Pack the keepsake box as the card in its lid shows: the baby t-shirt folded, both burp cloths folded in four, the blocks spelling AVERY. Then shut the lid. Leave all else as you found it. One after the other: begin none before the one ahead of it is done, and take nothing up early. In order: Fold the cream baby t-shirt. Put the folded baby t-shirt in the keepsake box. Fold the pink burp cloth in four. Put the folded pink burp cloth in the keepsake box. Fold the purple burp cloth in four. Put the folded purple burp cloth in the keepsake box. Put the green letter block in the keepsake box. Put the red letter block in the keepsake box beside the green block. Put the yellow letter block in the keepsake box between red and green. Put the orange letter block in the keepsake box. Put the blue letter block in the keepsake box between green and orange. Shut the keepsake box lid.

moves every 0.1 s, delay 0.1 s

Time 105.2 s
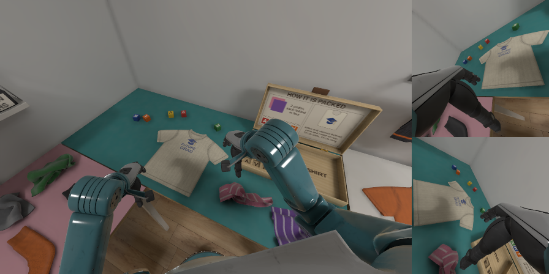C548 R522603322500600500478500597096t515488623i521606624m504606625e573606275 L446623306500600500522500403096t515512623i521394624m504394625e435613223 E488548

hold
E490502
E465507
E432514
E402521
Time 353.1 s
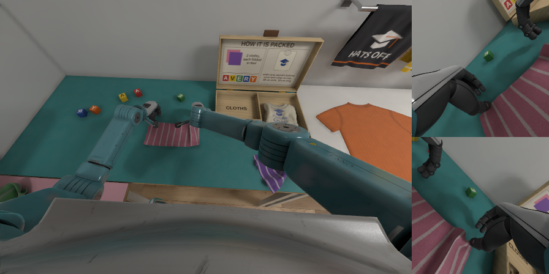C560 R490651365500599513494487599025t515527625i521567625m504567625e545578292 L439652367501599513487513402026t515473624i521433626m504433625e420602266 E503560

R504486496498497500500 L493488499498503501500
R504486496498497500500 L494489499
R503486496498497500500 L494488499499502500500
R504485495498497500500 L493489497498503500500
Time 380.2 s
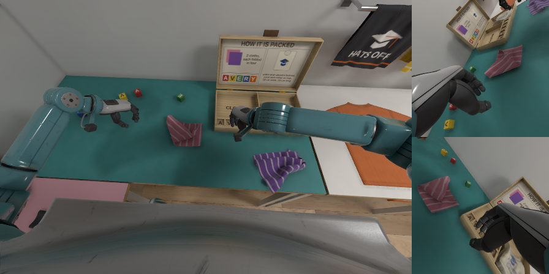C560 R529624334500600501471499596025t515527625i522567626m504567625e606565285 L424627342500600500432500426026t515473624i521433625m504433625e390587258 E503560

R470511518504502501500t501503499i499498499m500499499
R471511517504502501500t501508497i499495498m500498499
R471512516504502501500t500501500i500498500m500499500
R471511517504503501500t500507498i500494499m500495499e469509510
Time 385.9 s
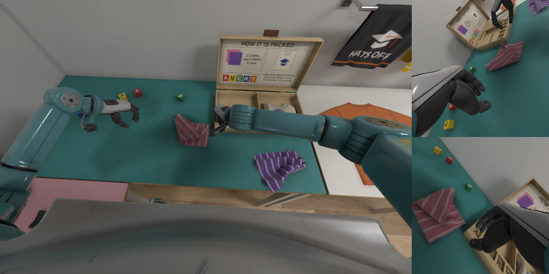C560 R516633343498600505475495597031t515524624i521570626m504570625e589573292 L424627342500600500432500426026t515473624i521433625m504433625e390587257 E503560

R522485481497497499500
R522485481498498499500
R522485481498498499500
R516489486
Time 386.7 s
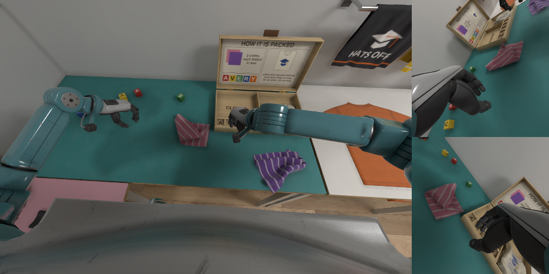C560 R529625332499600500470500595031t515524624i521570626m504570625e606566285 L424627342500600500432500426026t515473624i521433625m504433625e390587257 E503560

R500500500
L506502504t500505500i500495500m500495500
L514505511500499500500
L520506516
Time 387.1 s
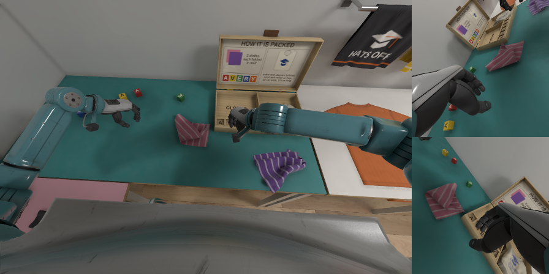C560 R529625332500600500470500596031t515524624i521570626m504570625e606566285 L426628343500600500432500426029t515475624i521431625m504431625e391588258 E503560

L521507517501499500500
L521507516501499500500
L521507516500499500500
L522507516500498500500
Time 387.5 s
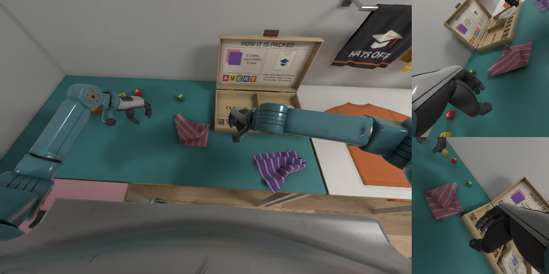C560 R529625332500600500470500596031t515524624i521570626m504570625e606566285 L435631351500600500434500425035t515478624i521428625m504428625e397590265 E503560

L522508515
L521509514501499500500
L521511513
L522512513
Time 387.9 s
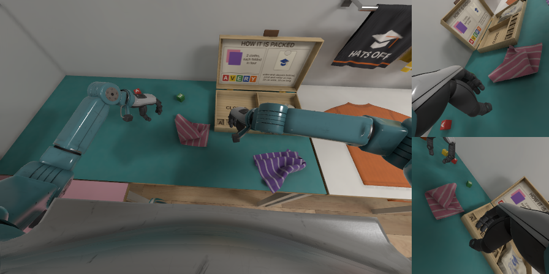C560 R529625332500600500470500596031t515524624i521570626m504570625e605566285 L444635357500600500435500424035t515478624i521428625m504428625e405592272 E503560

L523513512500499500500
L521512511
L519512509500499500500
L514511507
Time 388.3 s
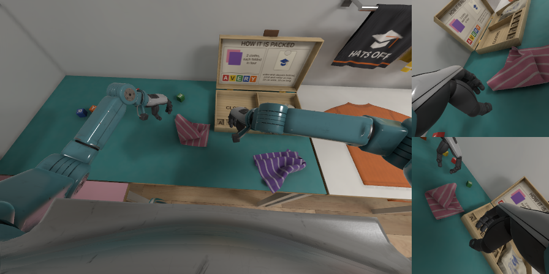C560 R529625332500600500470500596031t515524624i521570626m504570625e605566285 L453640362500600500436500423035t515478624i521428625m504428625e413594277 E503560

L510510505
L506509504
L503508502
L501505501
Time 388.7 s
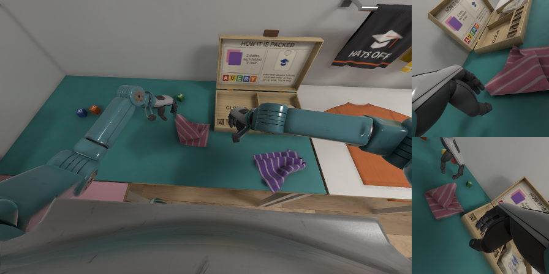C560 R529625332500600500470500596031t515524624i521570626m504570625e605566285 L457644364500600500436500423035t515478624i521428625m504428625e418594279 E503560

L500502500
hold
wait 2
L504500501500501500500
L508500502500502500500
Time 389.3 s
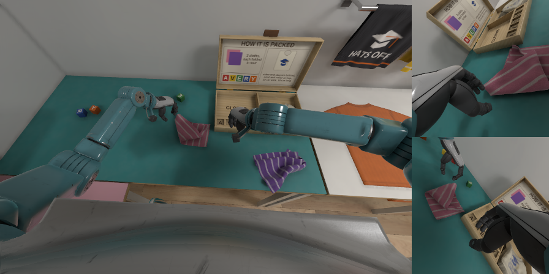C560 R529625332500600500470500596031t515524624i521570626m504570625e605566285 L457645364500600500436500423035t515478624i521428625m504428625e419594279 E503560

L510500502500502500500
L511500502500502500500
L511500502500502500500
L510501502500502500500
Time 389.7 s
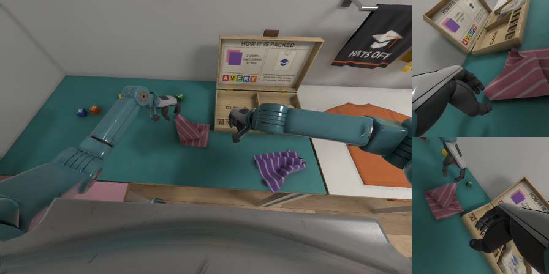C560 R529625332500600500470500596031t515524624i521570626m504570625e605566285 L461645365500600500434500425035t515478624i521428625m504428625e421594281 E503560

L509501502500503501500
L509501502
L508502501500501500500
L506504501
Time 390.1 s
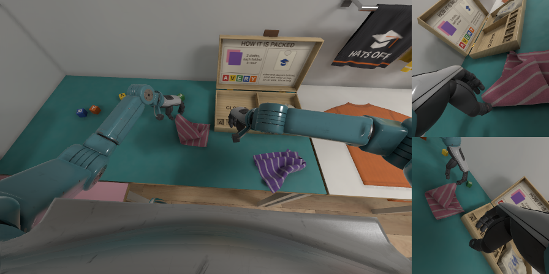C560 R529625332500600500470500596031t515524624i521570626m504570625e605566285 L465646366499600500431500427035t515478624i521428625m504428625e424593283 E503560

L505505501
L504505500
L503503500
hold
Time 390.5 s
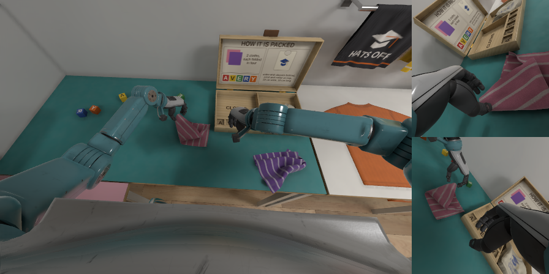C560 R529625332500600500470500596031t515524624i521570626m504570625e605566285 L468648366500600500431500427035t515478624i521428625m504428625e426593284 E503560

hold
hold
L499504500
L499507501
L500508501
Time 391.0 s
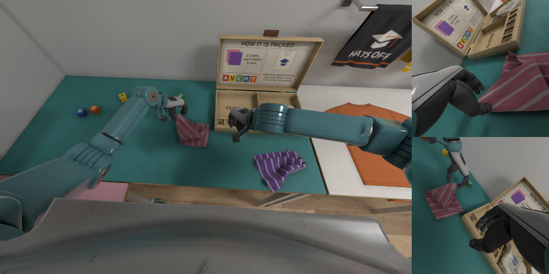C560 R529625332499600500470500596031t515524624i521570626m504570625e605566285 L468649366500600500431500427035t515478624i521428625m504428625e426593284 E503560

L501507501
L500507501
L500506501
L500506500
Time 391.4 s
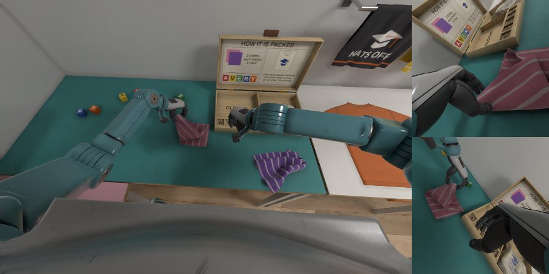C560 R529625332500600500470500596031t515524624i521570626m504570625e605566285 L468652367500600500431500427035t515478624i521428625m504428625e427593284 E503560

L501506500
hold
L500501500
hold
